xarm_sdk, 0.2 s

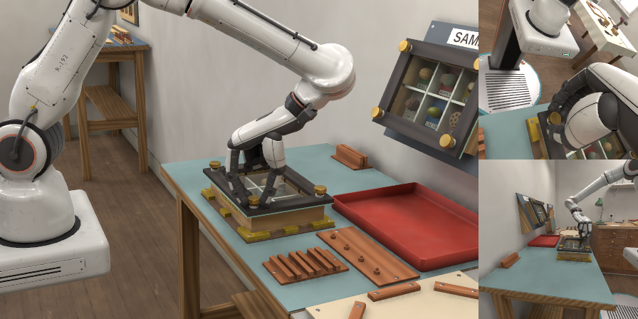R 472 -145 90, 1 1 -100, -73 69 0, 18, tips 20 47 177, 34 87 178, 8 86 177, -14 61 80, -31 59 72. Base. Camera 13 -1145 555, 37 87 -33, 92 -39 1
arm.set_servo_cartesian([472.0, -145.1, 90.4, 179.9, 0.6, -133.3])
arm.set_gripper_position(115)
arm.move_thumb(19.6, 46.7, 176.6)
arm.move_index(34.5, 86.6, 177.8)
arm.move_middle(8.2, 86.2, 177.2)
arm.move_ring(-14.1, 61.2, 79.6)
arm.move_little(-30.8, 59.0, 72.3)
base.move(0.0, 0.0, 0.0)

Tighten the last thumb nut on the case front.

arm.set_servo_cartesian([472.0, -144.1, 90.6, 179.9, 0.6, -115.6])
arm.set_gripper_position(134)
arm.move_thumb(19.5, 45.9, 176.5)
arm.move_index(34.4, 89.6, 177.9)
arm.move_middle(8.2, 89.3, 177.1)
arm.move_ring(-14.3, 61.6, 79.3)
arm.move_little(-30.2, 58.8, 72.8)
base.move(0.1, -0.1, 0.0)
